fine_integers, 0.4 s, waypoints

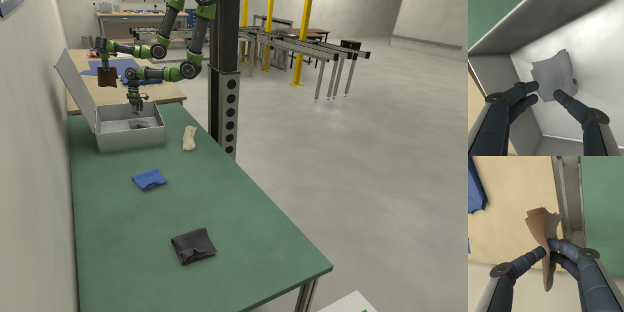R 532 -506 275, -4 -34 -94, 10 93 -34, 0, tips 0 -8 142, 12 9 145, -12 10 145. L 426 -61 119, -16 -36 -92, 49 78 -39, 23, tips 0 20 146, 12 -19 147, -12 -19 147. Base. Camera 683 1682 817, -41 -76 -51, -89 45 4
53181,-50572,27474,-1701,-30720,5426,0,0,-769,14217,1152,874,14462,-1151,1000,14488,42635,-6071,11941,-8132,-29069,6096,2252,0,2039,14556,1151,-1925,14695,-1152,-1921,14662,0,0,0

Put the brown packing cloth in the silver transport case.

53177,-50577,27486,-1704,-30721,5433,0,0,473,13554,1151,-286,13960,-1152,-202,13982,47131,7500,19692,-9496,-29860,5404,2224,0,2031,14559,1151,-1925,14698,-1151,-1968,14634,-2,99,1
